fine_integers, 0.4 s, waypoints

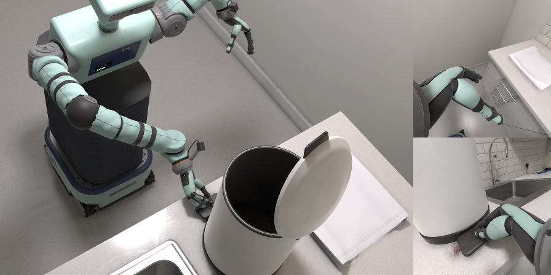R 737 -14 31, 69 52 -51, 63 -77 7, 0, tips 12 36 105, 18 42 106, 5 46 105. L 427 284 241, 63 -37 -68, -12 -92 38, 81, tips 13 10 103, 18 -89 104, 3 -89 105. Camera 1195 -601 1420, -38 42 -82, 57 81 15
73714,-1405,3109,-23544,-8880,-13698,0,1162,3553,10454,1765,4239,10558,495,4590,10528,42738,28430,24065,25563,359,9569,8060,1267,1026,10333,1784,-8897,10428,340,-8946,10526

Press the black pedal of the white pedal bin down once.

73746,-1360,4056,-23641,-8845,-13466,3577,1166,459,10644,1895,7227,10854,493,7387,10826,43000,28411,24004,25583,360,9557,8060,1267,1025,10334,1785,-8896,10429,340,-8945,10527
